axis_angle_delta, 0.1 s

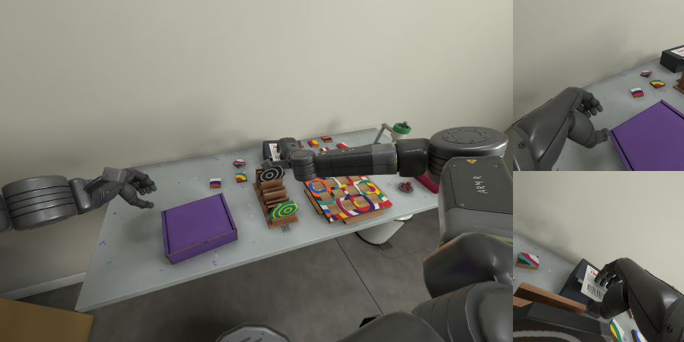R 593 -334 80, 48 -13 -87, 84 -22 50, 36, tips 15 21 125, 21 72 126, 4 72 125, -12 73 122, -28 76 109. L 497 113 139, 8 -38 -92, -99 8 -12, 35, tips 15 -22 124, 21 -72 125, 4 -72 125, -13 -73 122, -28 -75 109. Base. Camera 92 -31 544, 67 -27 -69, -36 -93 2

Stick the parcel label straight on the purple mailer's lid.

right position: 0.0 0.0 0.3; gripper: 2.6; thumb: 0.0 0.6 0.0; index: 0.0 -0.6 0.0; middle: 0.0 -0.5 0.0; ring: 0.0 -0.6 0.0; little: 0.0 -0.5 0.0
left position: 0.0 0.0 0.0; thumb: 0.0 0.0 0.0; index: 0.0 0.0 0.0; middle: 0.0 0.0 0.0; ring: 0.0 0.0 0.0; little: 0.0 0.0 0.0
base: 0.0 0.0 0.0
